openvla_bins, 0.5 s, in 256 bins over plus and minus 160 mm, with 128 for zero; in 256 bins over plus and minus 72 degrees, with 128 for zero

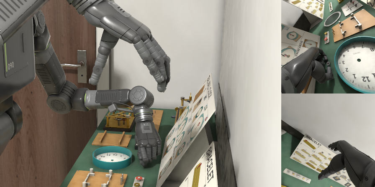R -22 -23 737, -2 96 29, 99 6 -12, 96, tips 15 -12 123, 21 106 124, 4 106 125, -13 107 122, -28 104 102. L 7 231 1409, -2 96 28, -21 -28 94, 13, tips 17 -27 106, 18 -67 108, 6 -44 74, -10 -40 66, -21 -40 59. Base. Camera 621, 2 -96 -28

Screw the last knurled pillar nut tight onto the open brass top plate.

128 128 128 128 128 128 255 128 128 128 128 128 128 128 128 128 128 128 128 128 128 128 128 129 128 128 128 128 14 128 124 128 128 132 128 128 128 128 128 128 128 128 128 128 128 128 128
